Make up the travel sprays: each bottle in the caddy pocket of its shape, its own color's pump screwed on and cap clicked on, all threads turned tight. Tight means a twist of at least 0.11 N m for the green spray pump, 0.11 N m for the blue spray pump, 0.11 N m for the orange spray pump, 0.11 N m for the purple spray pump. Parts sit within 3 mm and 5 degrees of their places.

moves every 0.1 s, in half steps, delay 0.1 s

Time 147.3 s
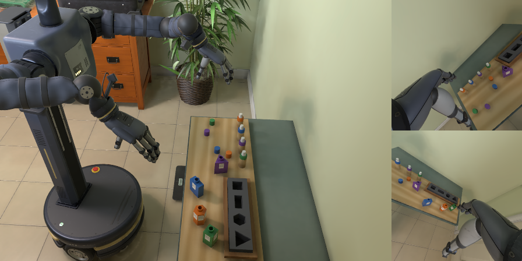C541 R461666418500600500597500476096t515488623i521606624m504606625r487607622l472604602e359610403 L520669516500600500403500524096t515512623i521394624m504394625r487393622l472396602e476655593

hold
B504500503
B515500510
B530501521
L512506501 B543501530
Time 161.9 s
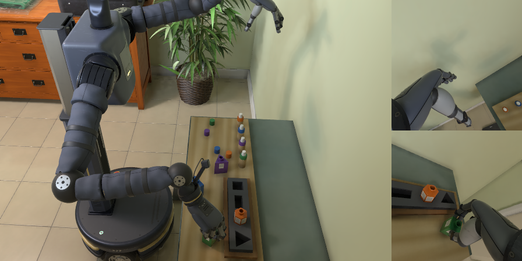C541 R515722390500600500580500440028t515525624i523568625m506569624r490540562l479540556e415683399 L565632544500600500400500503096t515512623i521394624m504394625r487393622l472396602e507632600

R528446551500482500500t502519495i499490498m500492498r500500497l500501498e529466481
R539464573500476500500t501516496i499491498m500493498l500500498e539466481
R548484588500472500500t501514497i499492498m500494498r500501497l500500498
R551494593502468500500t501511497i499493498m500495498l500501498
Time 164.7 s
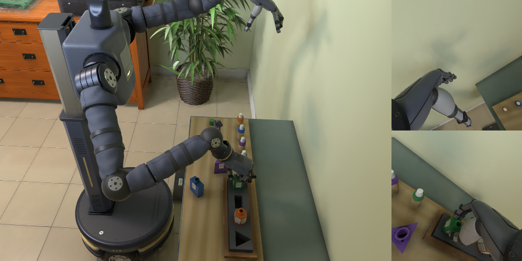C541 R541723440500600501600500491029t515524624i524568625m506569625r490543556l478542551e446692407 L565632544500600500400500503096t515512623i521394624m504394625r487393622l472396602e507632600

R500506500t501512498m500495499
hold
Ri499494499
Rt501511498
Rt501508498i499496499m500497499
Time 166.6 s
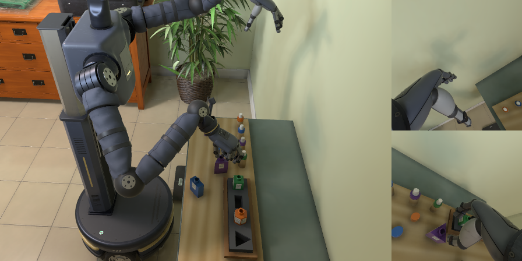C541 R529715461501600501594500465050t515514624i524579625m506579625r490540565l478540557e454700418 L565632544500600500400500503096t515512623i521394624m504394625r487393622l472396602e507632600

R492510512r500500501
hold
hold
Rl501499501
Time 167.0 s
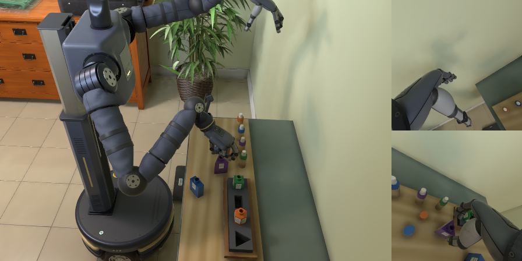C541 R528717464501600501593500462050t515514624i524579625m506579625r490540566l478540559e454701419 L565632544500600500400500503096t515512623i521394624m504394625r487393622l472396602e507632600

R500500500
R500510500498500502500
R500520498
R498526500
R498528500t500504500i500496500m500496500
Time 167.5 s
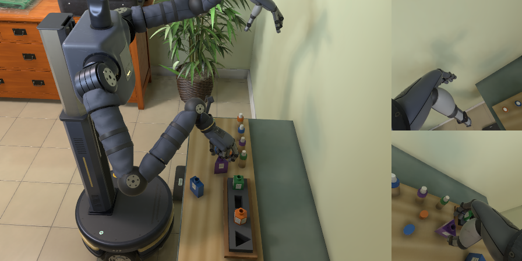C541 R528719464500600500593500462050t515514624i524579625m506579625r490540566l479539560e453702419 L565632544500600500400500503096t515512623i521394624m504394625r487393622l472396602e507632600

R500524500t500512500i500488500m500488500
R500516500t500512500
R498510500t501509499i499497500m500497499r500500499l500500499
Rt502519495i499493498m500493497r500500497l500500498
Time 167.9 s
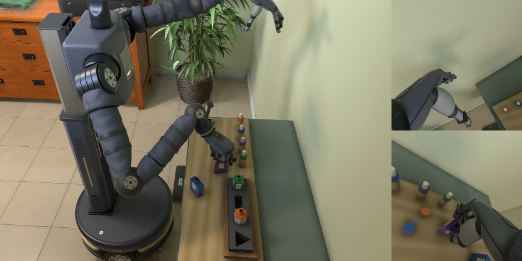C541 R528724464500600500593500462032t515523625i524569625m506570625r490540566l479539560e451703419 L565632544500600500400500503096t515512623i521394624m504394625r487393622l472396602e507632600

R500504500t503531489i498486496m499487495l501500497
Rt503531488i498483495m499484494r500500497
Rt503532488i497481495m500483494r500500497l501501497
Rt503530489r500500497
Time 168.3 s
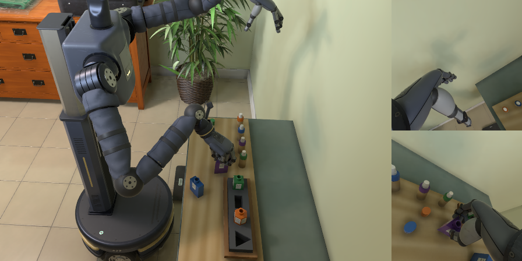C541 R528724464500600500593500462026t515528623i525569625m505569624r490540563l479539557e451703419 L565632544500600500400500503096t515512623i521394624m504394625r487393622l472396602e507632600

R502498498t503527490i497484495m501485495r500500497l500500498
R502486500t502524492i497487496m501488496r500500497l500500498
R502468500t502520494i498490497m501491497l500500498
R500440500t501516496i498491498m501492498r500501498l500501498
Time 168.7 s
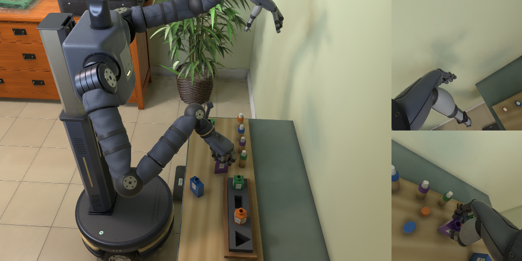C541 R528722464499600500593500462026t515527624i525568625m505568625r491540559l479540554e452703419 L565632544500600500400500503096t515512623i521394624m504394625r487393622l472396602e507632600

R500418498t501513497i498492498m501493498r500501498l500501498
R503414477500498500500t501512497i498493498m501494498
R506424452500494500500t501510497i498494498m501495498r499501499l500501499
R510452424500490500500
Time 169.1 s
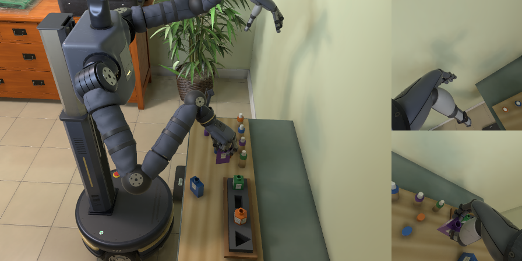C541 R529705460500600500593500464027t515526624i525568625m506569625r491541557l479541552e458697417 L565632544500600500400500503096t515512623i521394624m504394625r487393622l472396602e507632600

R513480407500488500500t501512497i498492498m500494498r499501499l500501499
R513494399500488500500t501517496i497490498m500492497r500502499e443460445
R513496399500488500500t501520494i497489497m500490496
R513496399500488500500t502521494
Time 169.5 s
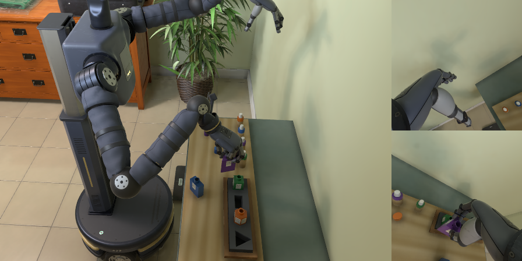C541 R531701439499600500596501472027t515526624i525568625m505568625r490542556l478542551e447688405 L565632544500600500400500503096t515512623i521394624m504394625r487393622l472396602e507632600

R513496401500488500500i498487497m501489496
R513496399500488498500t502520495i498488497m501489497
R513498399500488498500
R513498399498488500500t501518495i497489497m500490497
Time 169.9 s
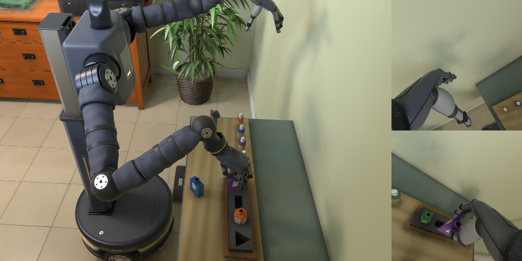C541 R534700417500600500598500482027t515526624i525568625m506568625r490543556l478542551e439681399 L565632544500600500400500503096t515512623i521394624m504394625r487393622l472396602e507632600

R513498401498488500500t501516496i497491498m500492497
R514502403500488498500t501513497i497493498m500494498
R512514407500488498500t501511497
R509544430498492500500t501510498i498494499m501495499
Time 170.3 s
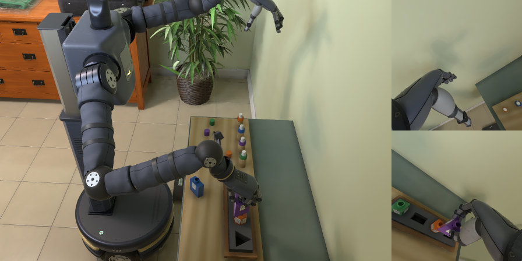C541 R538701395500600500600500491027t514526624i524568625m505568625r490543556l478542551e439678398 L565632544500600500400500503096t515512623i521394624m504394625r487393622l472396602e507632600

R506566460498496500500t501509498
R502562483
R499542496m501495498
R498520502t500508498m501496498
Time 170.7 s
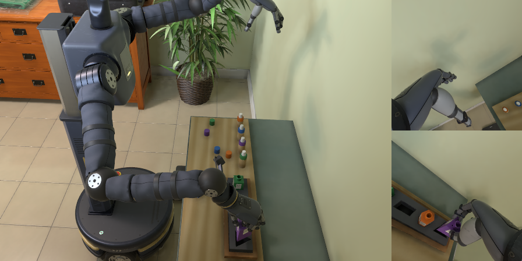C541 R539713387499600500600501494028t515526624i524568626m505568626r490543556l478542551e438682399 L565632544500600500400500503096t515512623i521394624m504394625r487393622l472396602e507632600

Ri498495498
Rt500507499
Rt500510498i498494498
Rt501515497i498491498m501493498
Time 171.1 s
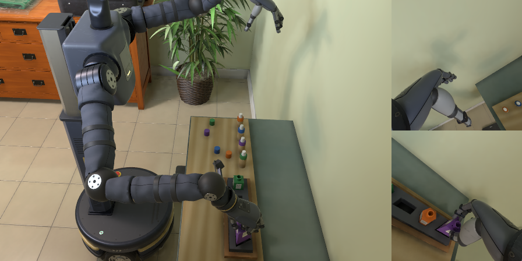C541 R539714387499600499600501494028t514525624i524568625m506568625r490543556l478542551e438682399 L565632544500600500400500503096t515512623i521394624m504394625r487393622l472396602e507632600

R500500502t501516496
R502502502498502500500
R502506502t501514496i498492498
R500508502t501513497m501494498
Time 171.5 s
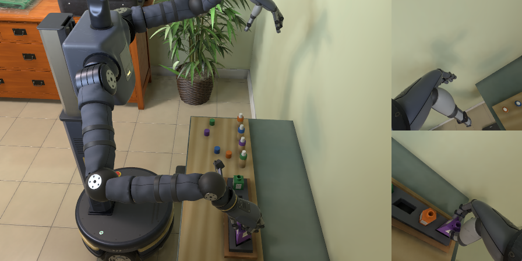C541 R539715387499600498600501493027t514526624i524568625m506568625r490543556l478542551e438682400 L565632544500600500400500503096t515512623i521394624m504394625r487393622l472396602e507632600

R500508500t501512497i498493498
R500508500t501511497
R500514500
R500518500
